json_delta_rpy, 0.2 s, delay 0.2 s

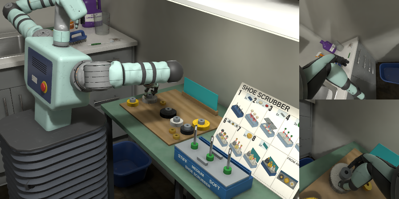R 527 14 42, -2 30 -95, 100 5 -1, 27, tips 13 12 104, 13 66 105, 5 36 62. L 380 451 342, 0 0 -100, -76 -64 0, 81, tips 13 10 103, 18 -89 104, 3 -90 105. Base. Camera -543 -1285 862, 57 69 -45, 78 -63 2

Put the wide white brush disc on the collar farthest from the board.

{"right": {"grip": 0.23, "thumb": {"thumb_x": -0.1, "thumb_y": 3.2, "thumb_z": 0.0}, "index": {"index_x": 0.0, "index_y": -2.6, "index_z": 0.0}}}
